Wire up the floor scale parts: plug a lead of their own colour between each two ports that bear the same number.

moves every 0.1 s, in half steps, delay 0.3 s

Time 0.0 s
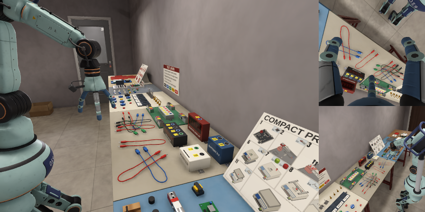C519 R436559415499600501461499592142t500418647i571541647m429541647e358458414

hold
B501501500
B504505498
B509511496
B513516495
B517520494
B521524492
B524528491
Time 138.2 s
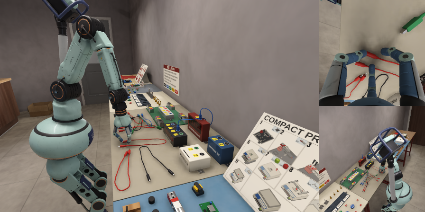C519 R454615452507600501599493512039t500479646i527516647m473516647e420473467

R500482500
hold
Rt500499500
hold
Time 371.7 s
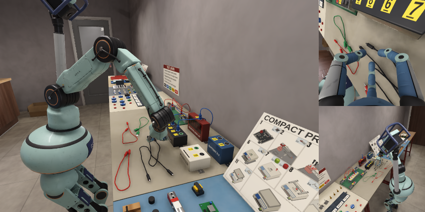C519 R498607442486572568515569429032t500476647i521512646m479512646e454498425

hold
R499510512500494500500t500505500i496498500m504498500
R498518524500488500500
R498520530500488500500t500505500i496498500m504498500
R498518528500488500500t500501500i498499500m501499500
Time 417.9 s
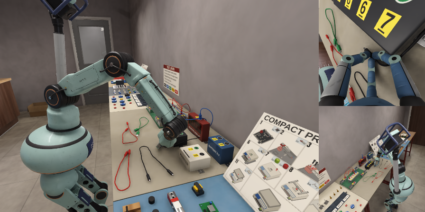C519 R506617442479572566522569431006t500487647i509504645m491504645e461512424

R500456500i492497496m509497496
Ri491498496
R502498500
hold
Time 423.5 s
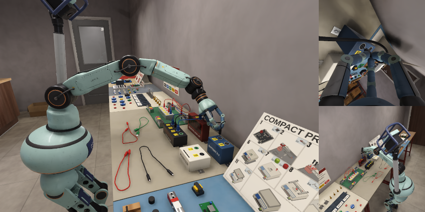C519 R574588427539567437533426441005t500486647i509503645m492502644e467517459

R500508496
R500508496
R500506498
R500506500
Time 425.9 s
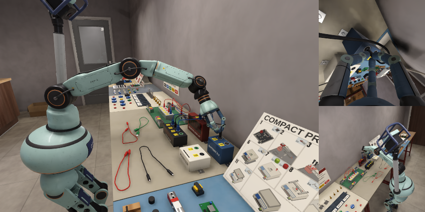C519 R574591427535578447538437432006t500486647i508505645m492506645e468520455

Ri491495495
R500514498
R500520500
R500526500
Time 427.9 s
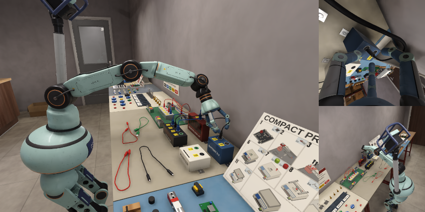C519 R574589427531580449541441431041t500474647i529517646m477513647e469522454

R502500500500500500500i498499500
R500500500i497498500
hold
Ri498499500
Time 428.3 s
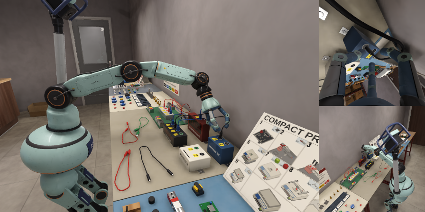C519 R574587427530581449542441431039t500474647i526515647m477513647e469522454

hold
Ri499499500
hold
R502504498i499500500
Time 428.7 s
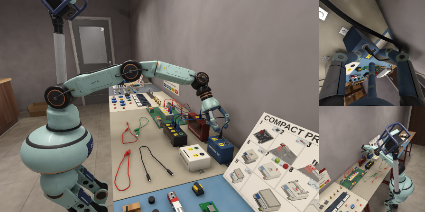C519 R574587427531581449542441431036t500474647i523513647m477513647e469522454

R506510496
R506512494
R506512494
Ri501500500
hold
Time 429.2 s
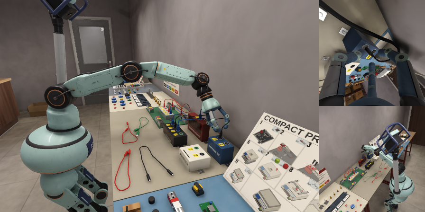C519 R575589426531581449542441431036t500474647i522513647m477513647e470525454

hold
hold
R500500498
hold
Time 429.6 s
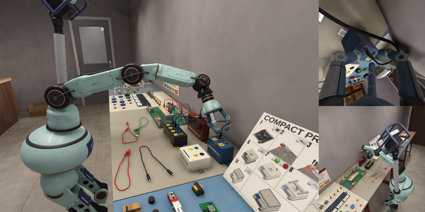C519 R575590426531581449542441431036t500474647i522512647m477513647e470526454

Ri492496501m507496501
Ri489494499m510494499
Ri488494498m511493498
Ri487493495m513493496
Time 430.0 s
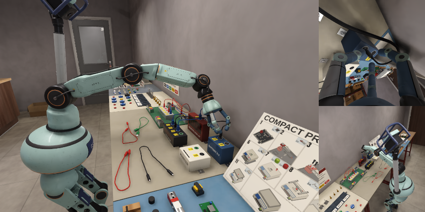C519 R575590425531581449542441431034t500474647i521512647m478513647e470526454

Ri487493494m512493495
Ri489494495m513493494
Ri487494494m514493492
Ri487496493
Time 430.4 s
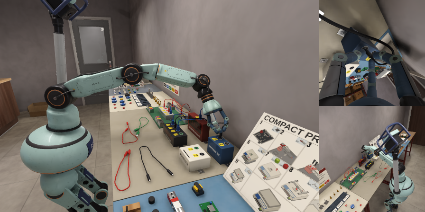C519 R575590425531581449542441431014t500474647i508504644m490505645e470526454

hold
Ri488498494m514496492
hold
hold
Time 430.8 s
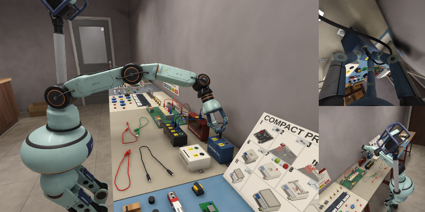C519 R575590425531581449542441431012t500474647i507501644m491502644e470526454

R498504504
R494506504
hold
R498506502
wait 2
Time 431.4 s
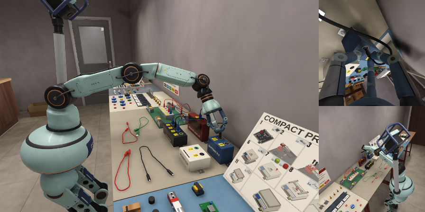C519 R574590426531580449541441431012t500474647i507501644m491502644e470524454

R498512504
R498518504
hold
hold
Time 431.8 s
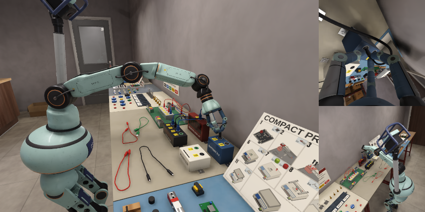C519 R574590426531580449541440431012t500474647i507501644m491503644e470524454

hold
R500520500
R502526500
R502526500
hold
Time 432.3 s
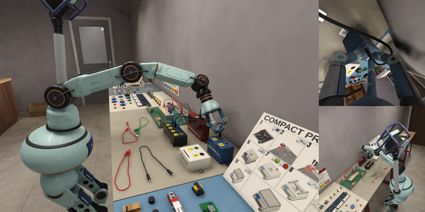C519 R574590426531580449541440431013t500474647i507502644m491504644e470524454

hold
R498524498
R498530498
R498530498
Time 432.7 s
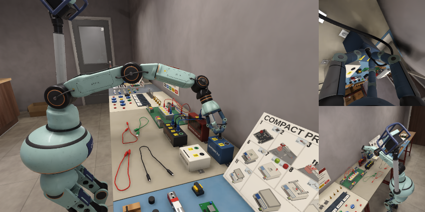C519 R574591426531580449541440431013t500474647i508502644m492505644e470525454

hold
hold
R500528494
R502528494
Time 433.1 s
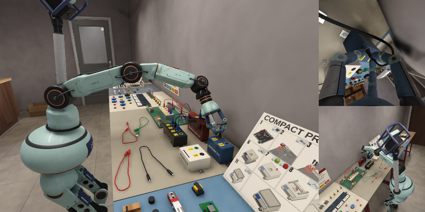C519 R574592427532580449541440431014t500474647i509504645m493507643e470524455

hold
R502528496
R498528498
R496528500
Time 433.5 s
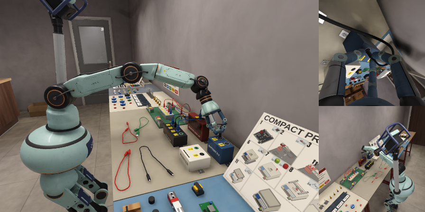C519 R574592426532580449541440431014t500474647i509503644m493507643e470525454

R496528498
R498528494
hold
R500528494
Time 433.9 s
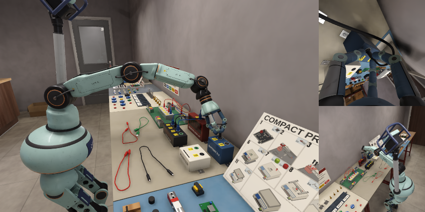C519 R574592427532580449541440431015t500474647i509504645m493508643e470524455

hold
hold
R500518496
R500508496
R500500496
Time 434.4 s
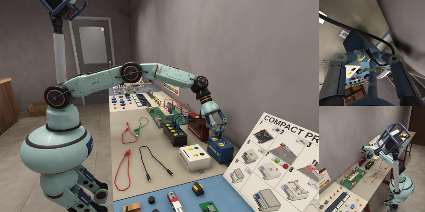C519 R574592426532580449541440431015t500474647i509504645m493507643e470524454

R500494498
R500492498
R500492500i487499494
Rm514496493
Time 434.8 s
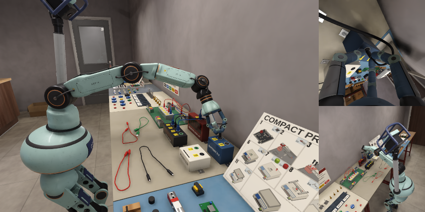C519 R574591426531580449541441431013t500474647i509501644m492504644e470524454

Rm514497492
hold
R498496502
hold
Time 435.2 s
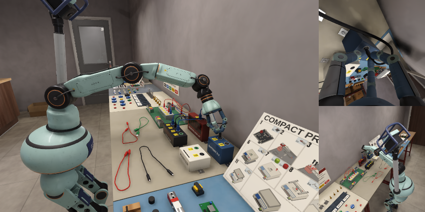C519 R575590426531581449542441431013t500474647i508500645m491502644e470524454

hold
R498502500
R498508498
R498508498
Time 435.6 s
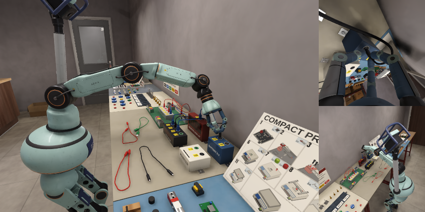C519 R575590426531581449542441431013t500474647i508500645m492503644e470524454

hold
hold
R498512496
R498518494
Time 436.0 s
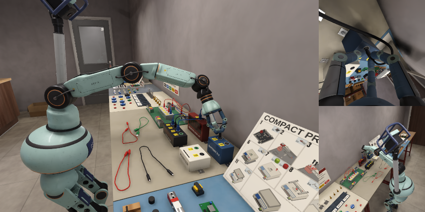C519 R575590425531580449541441431012t500474647i509500645m492503644e470524454

hold
hold
hold
R498522496
R498528496
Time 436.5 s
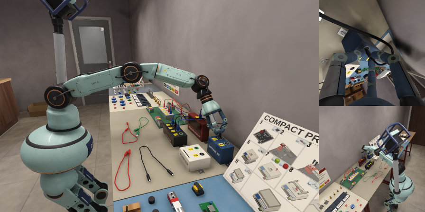C519 R575591425532580449541440431013t500474647i509501644m493504643e470524454

Rm512495493
hold
hold
R496526496
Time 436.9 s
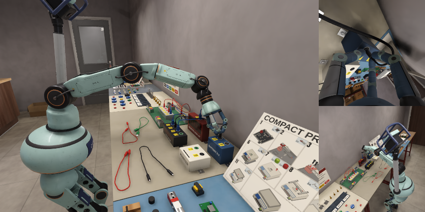C519 R575592425532580449541440431014t500474647i509503645m493506643e470524454

R496530496
hold
hold
R498524498
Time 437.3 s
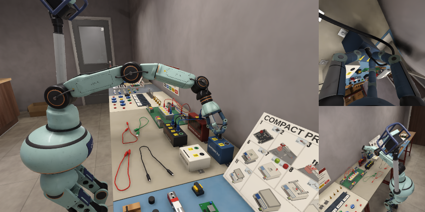C519 R574593425532580449541440431014t500474647i509504645m492506644e470524454

R496526500
R496528500
R496530500
hold
hold
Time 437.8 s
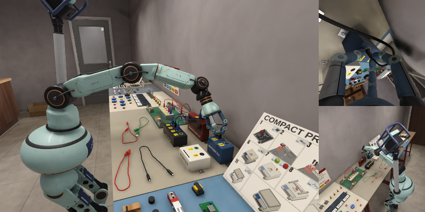C519 R574593425532580449541440431015t500474647i509506645m492508644e470524454

R498528498
hold
R498526498
R498518496
R500510494
R500500494
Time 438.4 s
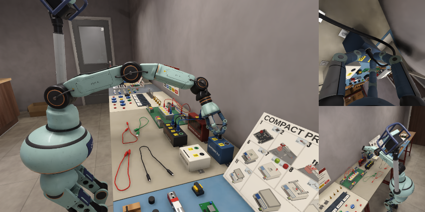C519 R574593425532580449541440431016t500474647i509507645m492509644e470524454

R500494494
R500492496
R500492498m513496493
Ri486500494m513498493
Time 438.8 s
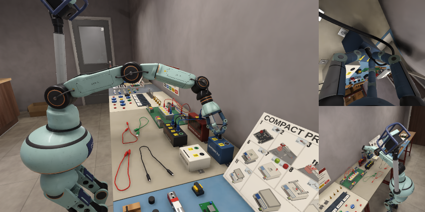C519 R574592424531580449542441431013t500474647i509502645m492504644e470524453

hold
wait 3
R496494502
R496492502
hold
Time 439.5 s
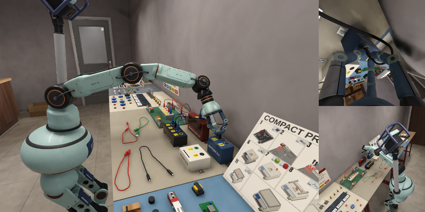C519 R575591424531581449542441431012t500474647i509500645m492502644e470525453

hold
Rt500502500i515513502m485512504
Ri517515502m482514504
Ri518515501m481513503
